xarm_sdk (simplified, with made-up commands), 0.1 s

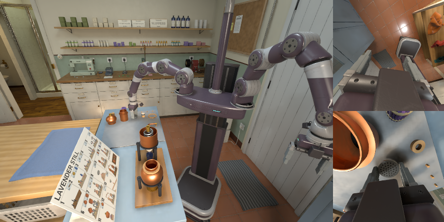R 78 -655 879, 0 0 -100, -96 -29 0, 58. L 331 455 1117, 0 0 -100, 0 -100 0, 94. Base. Camera 966 200 1585, -76 -44 -48, -50 86 1
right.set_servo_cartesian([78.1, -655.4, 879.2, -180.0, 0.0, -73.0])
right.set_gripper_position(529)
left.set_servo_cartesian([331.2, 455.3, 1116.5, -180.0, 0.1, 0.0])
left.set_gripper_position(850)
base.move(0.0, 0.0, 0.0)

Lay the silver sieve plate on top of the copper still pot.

right.set_servo_cartesian([77.7, -655.8, 928.0, -179.9, 0.2, -73.0])
right.set_gripper_position(437)
left.set_servo_cartesian([331.1, 455.5, 1116.4, -180.1, 0.1, 0.0])
